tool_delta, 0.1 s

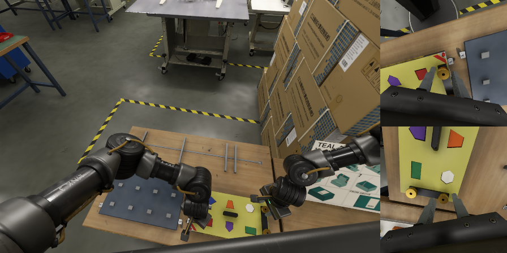R 307 741 165, 0 100 0, -25 0 97, 40. L 20 769 133, 0 100 0, -78 0 62, 40. Base. Head -6 52. Camera 817, 0 78 62, 100 0 0

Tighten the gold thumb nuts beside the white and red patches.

R490496517500500469500 L500500500500500500500 B500500500
